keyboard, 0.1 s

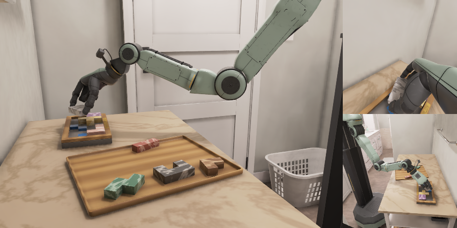R -322 223 953, -39 84 -38, -71 -1 71, 51, tips 19 9 149, 19 104 150, 8 54 76, -13 52 67. Base. Camera 316, 0 25 97, 100 1 0

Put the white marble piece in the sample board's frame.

> a6 f1 w11 e4 x15
